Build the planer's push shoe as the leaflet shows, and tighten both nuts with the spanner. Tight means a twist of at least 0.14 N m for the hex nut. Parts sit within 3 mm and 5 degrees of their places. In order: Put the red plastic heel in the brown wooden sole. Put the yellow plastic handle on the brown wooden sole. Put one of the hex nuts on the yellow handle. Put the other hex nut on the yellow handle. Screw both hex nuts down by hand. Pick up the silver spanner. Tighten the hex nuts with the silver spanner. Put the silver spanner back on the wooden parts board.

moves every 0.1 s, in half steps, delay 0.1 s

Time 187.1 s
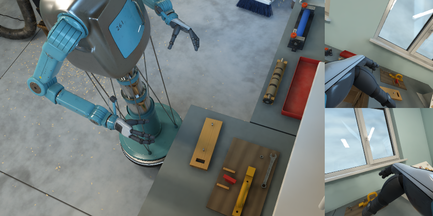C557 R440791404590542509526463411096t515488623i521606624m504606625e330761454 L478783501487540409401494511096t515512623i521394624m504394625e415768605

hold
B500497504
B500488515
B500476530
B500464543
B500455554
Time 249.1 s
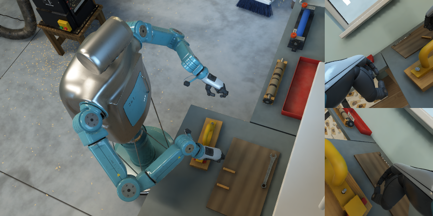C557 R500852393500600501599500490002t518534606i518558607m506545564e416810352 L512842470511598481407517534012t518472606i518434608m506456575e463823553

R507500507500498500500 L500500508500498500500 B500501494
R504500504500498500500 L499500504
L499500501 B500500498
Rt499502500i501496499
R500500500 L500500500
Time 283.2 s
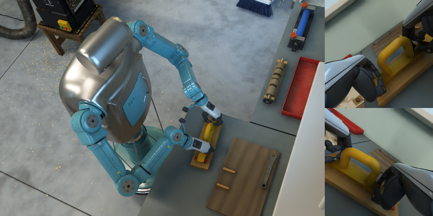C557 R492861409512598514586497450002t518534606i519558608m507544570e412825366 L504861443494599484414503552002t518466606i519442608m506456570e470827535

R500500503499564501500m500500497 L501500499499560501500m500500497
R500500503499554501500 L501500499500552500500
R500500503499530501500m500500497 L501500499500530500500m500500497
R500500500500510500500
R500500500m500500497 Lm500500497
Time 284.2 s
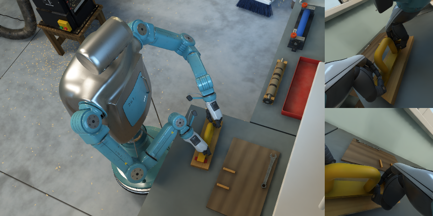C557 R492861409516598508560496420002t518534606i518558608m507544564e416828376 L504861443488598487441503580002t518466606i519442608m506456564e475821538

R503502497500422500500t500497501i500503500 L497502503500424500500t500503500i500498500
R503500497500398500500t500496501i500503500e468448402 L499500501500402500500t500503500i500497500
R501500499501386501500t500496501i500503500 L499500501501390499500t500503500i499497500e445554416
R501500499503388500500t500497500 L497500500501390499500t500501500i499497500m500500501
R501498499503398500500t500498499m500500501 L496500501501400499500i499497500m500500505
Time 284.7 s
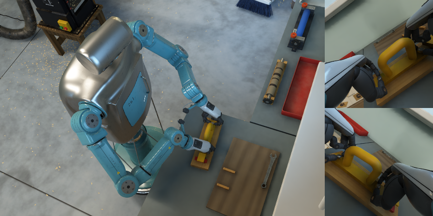C557 R492861410504599516599497489009t518529607i518562608m507544565e410815354 L504861443500598482401503514008t518470606i518438608m506456565e462834522

R503498497504434499500 L496500501501436499500t500499500m500500506
Rt499500500i500501500m500500501 L499500501501474499500i500499499m500500506
R501498501t500502500m500500504 Lm500500505
R501498499500500500500m500500506 L500500500
Rt500502500i500497500m500500508 Lt500498500i500502500m500500503
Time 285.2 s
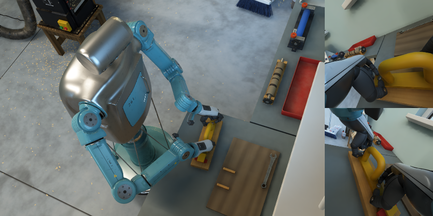C557 R492861410498598518596496528009t518529606i518563608m507544567e412809350 L504861443507598484403503476009t518470606i518436608m506456572e457836513

R500500500t500505500i500495499 Lt500495500i501505500
R500500503500504500500i500494499 L499500501
R499500501500512500500i500495500 L499500501500508500500i501505500
R500500500500520500500t500502500i500498500 L501500501500518500500t500503500i500505500
R499500501500532500500t500499499i500499499 L503500500500532500500t500503500i499500500e517492537
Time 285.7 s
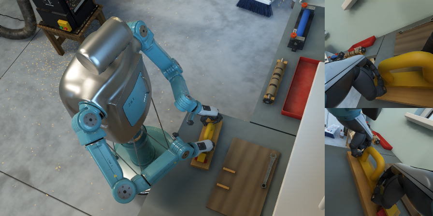C557 R492861409499598518597496522003t518534607i518558608m507544574e411811350 L504861443507598483402503480002t518466607i519441608m506456574e458836515

R499500501500544500500t500501498i501497497m500500498 L503500500500544500500t500500499i500501499m500500499
R499502501500554500500t501503498i501495497m500500497 L500500500500552500500t500496498i500503498m500500497
R497500500500560500500e501536535 L500500500500558500500t500494497i501505497
R497500500499564499500t501505499i501494498m500500497 L503500500499562501500t500496498m500500497
R499500501497566500500t500505498m500500497 L503500500499564501500t500495498i501506497m500500497
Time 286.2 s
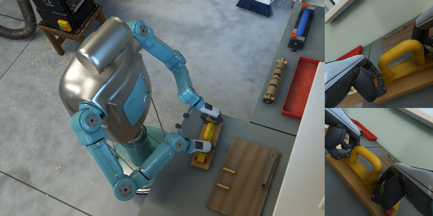C557 R492861409507598517597497476002t518534606i518558608m507544571e410820358 L504861443499599483403504525003t518467606i518442607m507456572e465831529

R499502501499568501500m500500497 L501498499500566500500i501506498m500500497e541460550
R500502503500568500500i501494497m500500497 L503500497500566500500m500500497
R500502503500564500500 L503500497499562501500m500500497
R500502503499558501500m500500497e529518561 L501500499499556501500
R500502503499538501500 L501500499499536501500t501495498m500500497
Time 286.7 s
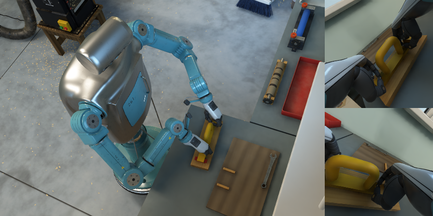C557 R491861409516598509566497425002t518534606i518558608m507544567e416828375 L504861443490599486434503575002t517466606i518442608m507456567e475821538

Rm500500497
L500500500500502500500m500500497
hold
Rt500504498i501495497m500501499 Lt501496498i501504497m500499499
R500502500500496500500t500501499i500498499 L500500500500496500500t500499499i500502499m500500501
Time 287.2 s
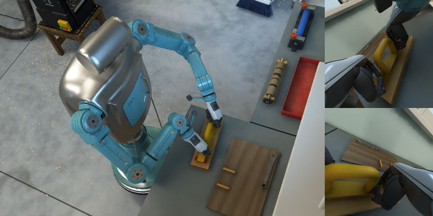C557 R491861409516598507557496418002t518534606i518558608m507544564e417828377 L504861443488598487442504582002t517466606i518442608m507456564e476820539

R500502500500490500500t500499500i500501500m500500501 L500500500500490500500t500501500i500499500
R501502499500464500500t500498500 L497502500500464500500
R501502499500432500500t500497501i500502500 L499502501500434500500t500503501i500498500
R501500499500406500500t500497500i500503500e469456407 L499500501500408500500t500503501i500497500
R501500499501392501500t500497500i500504500 L497500503501392499500t500504500i500496500
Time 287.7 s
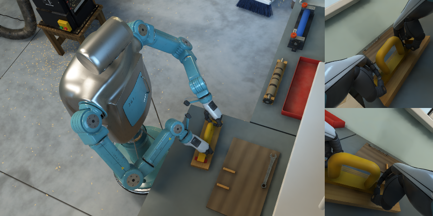C557 R492861410511599513588496452006t518531606i518560608m507544565e412824364 L504861443494598483413503549006t517469607i518440608m507456565e468828534

R503500500501388501500t500499500 L497500503501386499500t500502499i499497500e444550401
R503498500503392500500 L497498500501390499500t500500499i499497500m500500504
R503496497503426497500m500499503 L496498499501424499500m500500506
R504496496503470497500m500499504 L497500500501468499500i500499500m500500506
Rm500500506 Lm500500505
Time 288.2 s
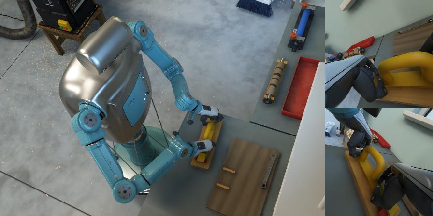C557 R492861409500598517597496524008t518530606i518563608m507543567e411810350 L504861443507598484403503476009t517470606i518436608m507456570e458836513

Ri499501500m500500506 Lm500500504
Rt500502500i500498500m499500506 Lt500499501i500502500
R500500500500496500500t499505500i500495500 L500500500500498500500t500495500i500505500
R500500500500492500500t500505500 L500500500500494500500
R500500500500502500500t500504500i501494500 L500500500500502500500i501505500
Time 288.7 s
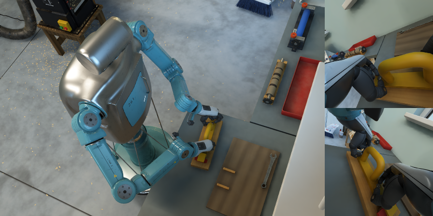C557 R492861410499598518596496527003t517533606i518560608m506543574e412809350 L504861443508598484403503474004t517467607i518440608m507457574e458836513

R500500500500516500500t500498500i501494500 L500500500500516500500t500502500i501506500
R499500501500530500500t500499499i500498498m500501500 L501500501500532500500
R497502500500542500500t500501498i500497497m500501498 L503500500500544500500t500501499i500502498e522488548
R497502500500554500500t501505497i501496496m500500497 L501500499500552500500t500496498i500502497m500500498
R499500499500562500500m500500497e503536534 L501500499500560500500t501493497i501503497m500500497
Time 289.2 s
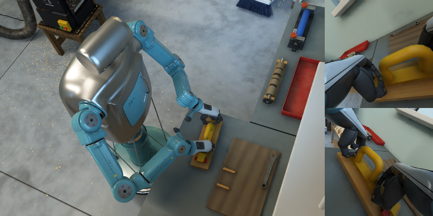C557 R492861410504598517600496496002t518533606i518558608m506544573e410816354 L504861443503599483400504505004t517468606i518443608m507456574e462834522

R499500501500564500500t501505498i501494498m500500497 L503500500499564501500
R500500503500566500500t500505498m500500497 L503500500499564501500t501494498i501505498m500500497
R500500503500568500500m500500497 L501500499500566500500i501506498m500500497
R500500503499568501500i501494497m500500497 L501500499500566500500m500500497e542456545
R500500503499566501500 L501500499499564501500m500500497
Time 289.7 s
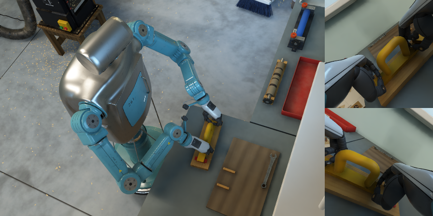C557 R492861409513598512579497439002t517534606i518558608m506544568e413826368 L504861443493599485421503561002t517466606i519443608m507456569e471825536

R500500503499560501500m500500497e528518562 L501500499499560501500
R500500503500540500500 L501500499499540501500m500500497
Rm500500497
R500502500499504501500 L500500500m500500497
L500500500500500500500
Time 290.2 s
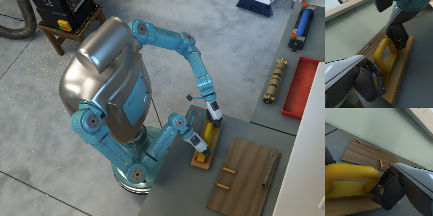C557 R492861409516598508557497418002t517534606i518558608m506544564e417828377 L504861443488598487442503582002t517466606i519443608m507456565e476819539

Rm500501498
Rt501504498i501495497m500501499 Lm500499499
R500500500500496500500t500502499i500498499 L500500500500496500500t500498499i500502499
R500500500500490500500t500499500i500501500m500499501 L500502500500490500500t500501500i500499500m500500501
R501502499500466500500 L499502501500466500500
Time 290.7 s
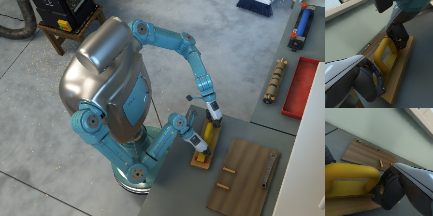C557 R491861410516598508560497420003t518534606i518558608m506545563e417828376 L504861443488598487440503580003t517466606i519442608m507456563e476820539

R501502499500436500500t500497501i500502500 L499502501500436500500t500503500i500498500
R501500499500410500500t500497500i500503500e468458408 L497500500500410500500t500503500i500498500
R501500499501392499500t500495501i500504500 L497500500501394499500t500505501i500496500
R501500499503386500500t500497500 L497500503501388499500t500503500
R501498499503390500500t500499500i500503500m500500503 L496498501501388499500t500500499i499496500m500501503e450538389
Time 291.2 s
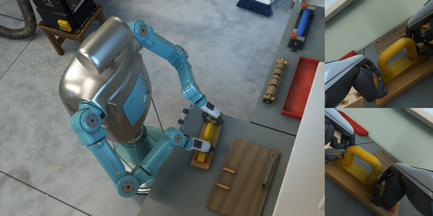C557 R491861410505599516599497490009t518529606i518562609m506544564e410817355 L504861443501598482401503512010t517472607i519438609m507456565e462833524

R504496499501422499500i499502500 L497498500501420499500t500498499i499498499m500500506
R506496497503466497500m500500504 L499498499501464499500t500498500m500500506
Rt500501500m500500505 L499500501m499500506
Ri500500499m500500506
Ri500498499m500500506 Lt500499500i500501500m500500503
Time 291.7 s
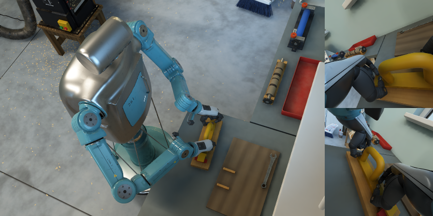C557 R492861410500598518597496524009t518530606i517564608m506543570e411810350 L504861444507598484403503475008t518470606i518436608m506457572e458836513

Rt500505500i501494499 Lt500495500i500505500
R499500501i501495500 L500500500500498500500
R497500500500508500500i501495500 L500500500500504500500i500505500
R497500500500518500500i501495500 L501500501500514500500t500503500i501505500
R499500501499528501500t500497500i500499500 L501500501500530500500i500505500
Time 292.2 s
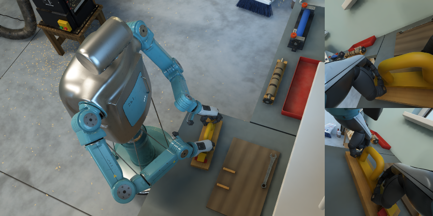C557 R491861410501598518598496518002t518534607i519559608m506543574e411811350 L504861443507598484402503480003t517467607i518442608m507457574e459836515

R499502501499540501500t500499499i500498499m500500499 L501502501500542500500t500501499i500500499
R499502501500552500500t500502498i500497497m500500497e497530525 L500502500500552500500t500497498i500501498m500500499e525484557
R499500499500558500500t501504498i501495497 L501500499500558500500t501494498i501503498m500500497
R499500499500562500500m500500497 L504500499500562500500i501505498
R499500501500564500500t500505498i501494497m500500497 L503500500499564501500t500495498i501506498m500500497
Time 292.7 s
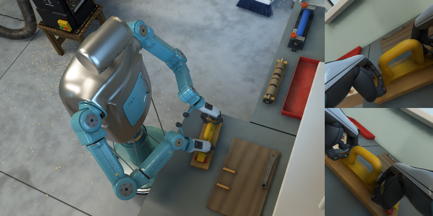C557 R491861409508598516596497471002t518534606i519558607m506543571e410819358 L504861443499599483404504528003t518467606i519442607m507457572e465831529

R499500501500564500500m500500497 L501500499499566501500m500500497
R499500501499564499500m500500497 L501500499499566501500m500500497
R499502501497564500500m500500497e528526562 L501500499499564501500m500500497
R500502503499560501500m500500497 L501502499500560500500
R500500503499542501500 L501500499500542500500t501496498m500500497
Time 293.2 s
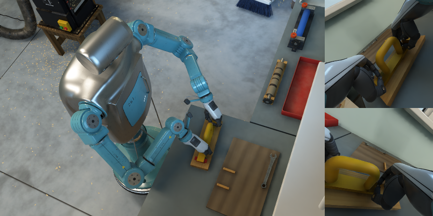C557 R491861409516598509564496423002t518534606i518558608m506543566e416828374 L504861443489599487436503577002t517466606i518442608m507457567e475821538

Ri501494497m500500497 L501500501499518501500
L500500500
L500502500500500500500m500499498
Rm500501499
hold
Rt500503499i501496498 Lt500497499i501504498
R500502500500496500500t500501500i500499500m500499500 L500502500500496500500t500499500i500501500
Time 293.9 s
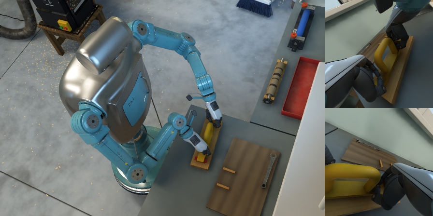C557 R491861410516598507558496418002t518534606i518558608m506544563e417828377 L504861443488598487442504582002t518466606i518442608m507455564e476820539

R500502500500482500500t500499500i500501500 L499502501500482500500t500501500i500499500m500501501
R501502499500454500500t500498500i500502500 L499502501501454501500t500502500i500498500
R503502497500424500500t500497501i500503500e472468421 L497502500501424501500t500503500i500497500e462544470
R503500497500402500500t500496501i500503500 L497500500500402500500t500503500i500497500
R501500499501390501500 L497498500500390497500i499497500
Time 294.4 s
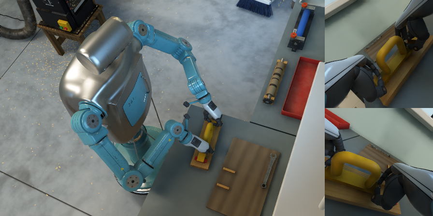C557 R492861410510599513590496458006t518531607i518561608m506543563e412822362 L504861443494598483410502543006t518469606i518439608m507456565e468828533

R501500499501388501500t500498500e489426418 L499498501500386497500i499497500m500500503
R503498497503400500500t500499499i499502500m500500502 L497498500501396499500m500500506
R504496496504440499500 L497498500501438499500m500500506
Rt500501500m500500503 L499498501501478499500m499500505
Rm500500505 L499500501501496499500m499500504
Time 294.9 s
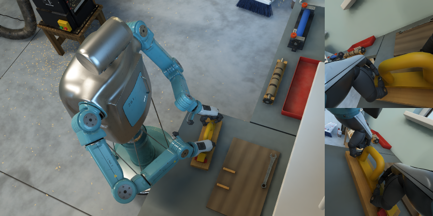C557 R492861410499598518597497524009t518529606i518564608m506543565e412809350 L504861444507598484403503476009t518470606i518436608m507457571e458836514

Rm500500506
R500500500500500500500m500500506
R500500500t500503500i501496500m500501506 Lt500497500i501504499
R500500500t500505500i501495500 L500500500500496500500t500495500i501506499
R499500499i501495500 L501502499500494500500
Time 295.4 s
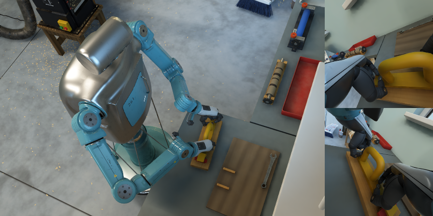C557 R492861410499598518597497524005t518532606i518561608m506544574e412809350 L503861444508598484403503475005t518468606i518439608m506457573e458836513

R499500499500508500500i500495500 L501502499500504500500t500498500i500505500
R499500499500520500500t500497500i500497500 L501500499500520500500t500503500i500505500
R500502500500534500500t500499499i500498498m500500499 L501500501500536500500t500502500i500501500e518492541
R497502500500546500500t500501498i501496497m500500497 L501500499500546500500t500499498i500502498m500500499
R497500500500556500500t500504498i501495497 L501500499500556500500t501495497i501503497m500500497
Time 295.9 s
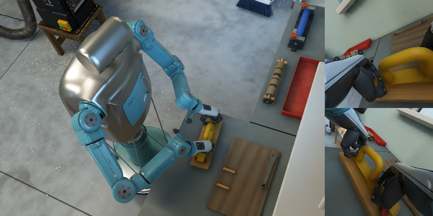C557 R491861410503598518600497501003t518533606i518558608m506544573e410814352 L504861443504599483400504497004t518469606i518442608m506457573e461834520

R497500500500562500500m500500497 L501500499499562501500t501494497
R499500501499564499500t501505498i501494497m500500497e511538545 L503500500499564501500t500494498i501505498m500500497e535470564
R499500501499564499500m500500497 L503500500499566501500m500500497
R499502501500566500500m500500497 L501500499500568500500m500500497
R500502503499566501500t500505498m500500497 L501500499500568500500i501506497m500500497
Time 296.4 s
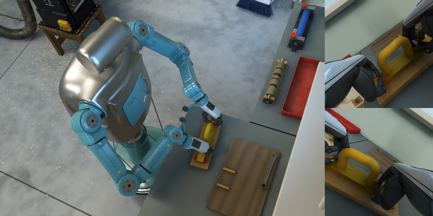C557 R491861409513598513584496445002t518534606i518558608m506544569e412824365 L504861443494599484416503554002t517466606i519442608m506457569e470827535

R500500503499564501500 L501502499499564501500
R500500503500554500500m500500497e528516557 L501500499499554501500t501496498m500500497
R501502501500532500500 L501500499499532501500
Ri501494497m500500497
Lm500499498
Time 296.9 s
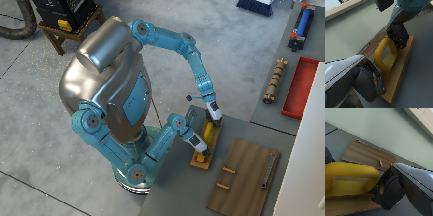C557 R491861409517598508557496418002t518534606i518558608m506544565e417828376 L504861443488598487442503582002t517466606i518442608m506457565e476819539

L500500500500500500500
Rm500501499
Rt500503498i501496498 Lt501497499i501504498
R500502500499496501500t500501500i500499500m500500501 L500500500500496500500t500499500i500501500
R500502500500484500500t500499500i500501500m500499501 L499502499500484500500t500501500i500499500m500500501
R501502499500456500500t500498500i500502500 L497502500500454500500t500502500i500498500
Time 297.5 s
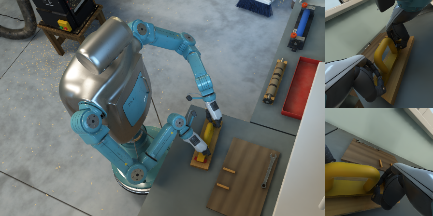C557 R491861409516598508561496421003t518534606i518558608m506544564e416828375 L504861443488598486438503579003t517466606i518442608m506456563e476820539

R503502497500428500500t500497501i500502500 L497502500500424500500t500503501i500497500
R503500497500404500500t500496501i500503500e471452408 L499502501501400499500t500503501i500497500e448556442
R501500499501390501500t500496501 L499500501501386499500t500502500i499497500
R501500499501386501500t500498500i500503500 L497500503501382499500i499497500m500501501
R503498500503396500500m500500502 L496498501501390499500e452532387
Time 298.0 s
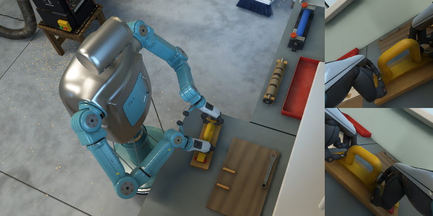C557 R491861410503599516600497496009t518529607i518562608m506544564e410815354 L504861443502598482400503501008t517470606i518437608m506456564e462834521

R503496497503436497500t499500500i499502500 L496498501501430499500m500501503
Lm500500506
Rt500501500m500500504 Lm500500506
R501500501m500500506 Lm500500506
R500500500501498501500t500503500i500497500m500500508 Lt500497500i500503500m500500504
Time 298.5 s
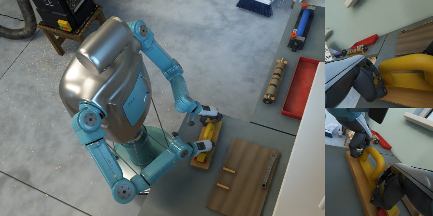C557 R491861409500598518597496523009t518530607i518564608m506544569e411810350 L503861444508598484404503471009t517470606i518436608m506457571e458836512

R500500500500496500500t500505500i501495500 L501500499t501495500i501505500
R501500501500496500500i501495500 L501500499500504500500i501505500
R501500501500504500500i501495500 L501500499500512500500t500498500i501506500m500499501
R500500500500518500500t500501500i501495500 L503500500500522500500t500503500i501505500
R499500501500534500500t500497499i500499499 L501500501500534500500t500502499i500501499
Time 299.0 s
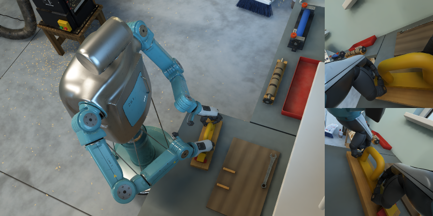C557 R491861410500598518598496520002t518534607i519558609m506544574e411810350 L504861443507598484402503480003t518467607i519442609m506457574e459835514

R499502501500546500500t500500498i500498498m500500499e494526520 L501500501500546500500t500499498i500501498m500500499
R497500500500554500500t500503498i500496497m500500497 L501502499500556500500t500495498i500503497m500500497
R497500500500560500500t501505498i501495497 L501500499500562500500i501505497
R497502500500566500500m500500497 L503500500499564501500m500500497e535470564
R499502501499568501500t500505498i501493497m500500497 L503500500499566501500t500495498i501506497m500500497
